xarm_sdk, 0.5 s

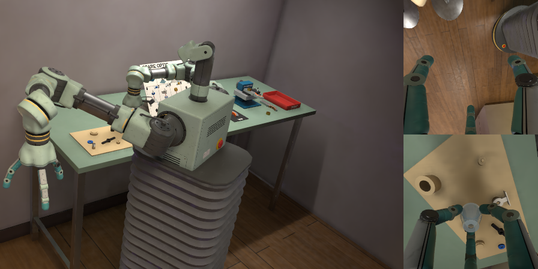R 479 -268 62, 0 0 -100, -16 99 0, 36, tips 0 -26 146, 23 13 146, -22 13 147. L 187 580 257, 0 0 -100, 0 -100 0, 142, tips 0 82 147, 71 -41 147, -71 -41 147. Base. Camera -564 1287 987, 35 -82 -45, -87 -46 18
right.set_servo_cartesian([478.6, -268.0, 61.6, -179.8, 0.2, -170.5])
right.set_gripper_position(216)
right.move_thumb(0.0, -25.7, 146.4)
right.move_index(23.3, 13.5, 146.1)
right.move_middle(-22.2, 13.0, 146.5)
left.set_servo_cartesian([187.0, 579.6, 256.8, 179.9, 0.1, 0.0])
left.set_gripper_position(850)
left.move_thumb(0.0, 82.0, 146.6)
left.move_index(71.1, -41.1, 146.5)
left.move_middle(-71.1, -41.0, 146.5)
base.move(0.0, 0.0, 0.0)

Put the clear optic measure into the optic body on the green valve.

right.set_servo_cartesian([442.5, -354.2, 144.2, -179.9, 0.2, -170.5])
right.set_gripper_position(128)
right.move_thumb(0.0, -19.2, 144.2)
right.move_index(14.9, 8.8, 143.0)
right.move_middle(-13.9, 8.4, 143.3)
left.set_servo_cartesian([186.6, 579.3, 257.1, 179.9, 0.1, 0.0])
base.move(0.0, 0.2, 0.0)
